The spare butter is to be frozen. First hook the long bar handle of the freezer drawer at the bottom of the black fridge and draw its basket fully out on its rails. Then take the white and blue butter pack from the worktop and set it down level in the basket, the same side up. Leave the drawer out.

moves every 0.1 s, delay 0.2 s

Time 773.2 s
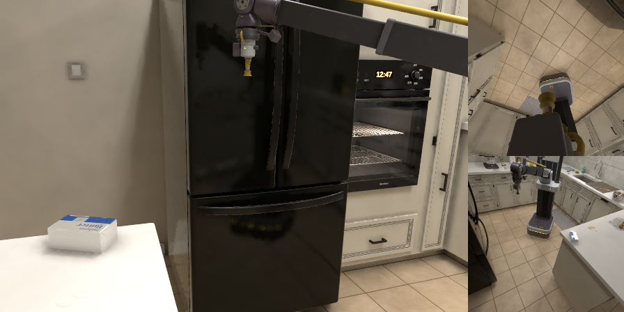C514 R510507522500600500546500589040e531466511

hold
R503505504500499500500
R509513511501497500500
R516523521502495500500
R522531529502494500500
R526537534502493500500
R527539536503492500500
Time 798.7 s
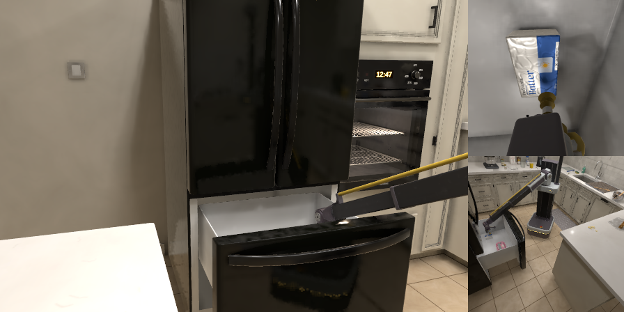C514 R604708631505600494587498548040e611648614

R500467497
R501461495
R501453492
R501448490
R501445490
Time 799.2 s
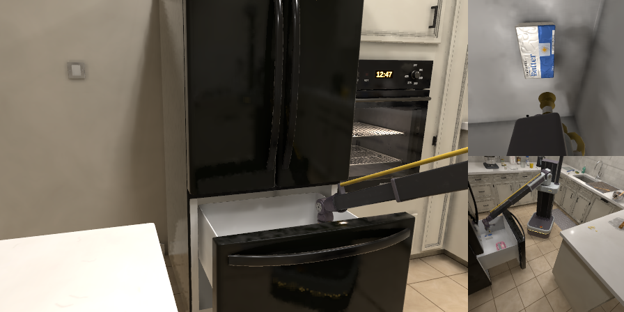C514 R604694629505600494587498548040e611637612

R501445490
R501445490
R501445490
R501444490
R501445490
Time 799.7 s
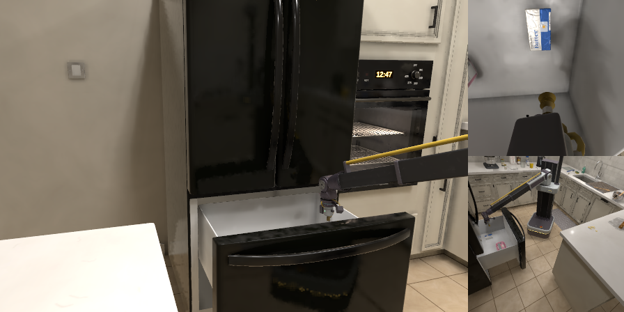C514 R604667624505600494587498548040e612612606

R501445490
R501445490
R501445490
R501445490
R501448490
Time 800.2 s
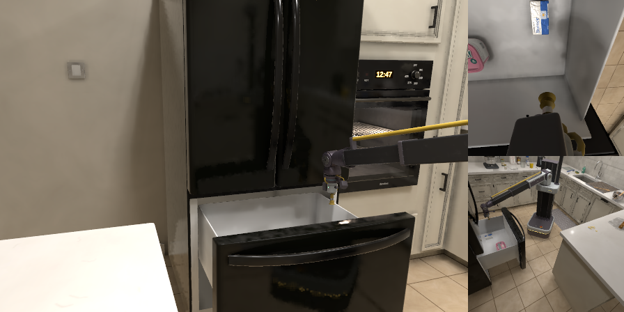C514 R605638619505600494587498548040e613586601

R501452491
R500463494
R500475496
R500488498
R500496499
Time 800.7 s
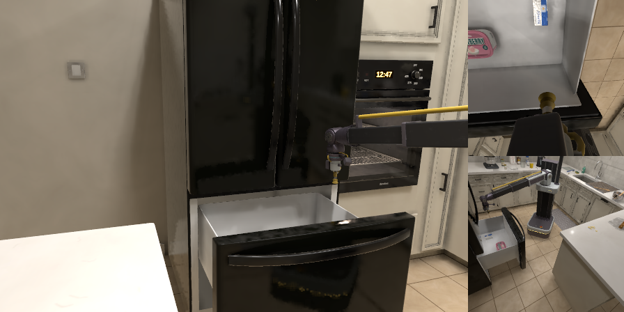C514 R605615615505600494587498548040e614564596

hold
hold
hold
hold
hold
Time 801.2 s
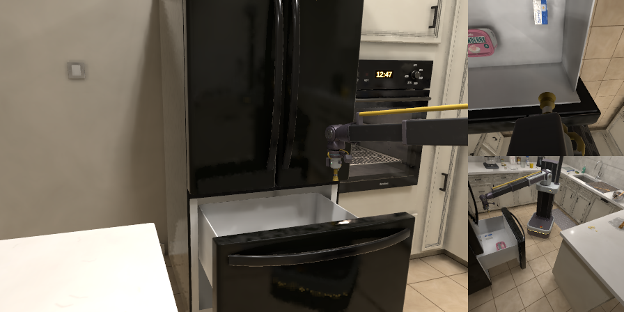C514 R605614614505600494587498548040e614561595

hold
hold
hold
hold
hold
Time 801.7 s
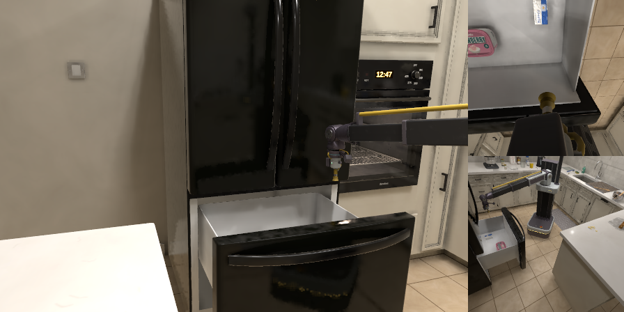C514 R605614614505600494587498548040e614561595

done
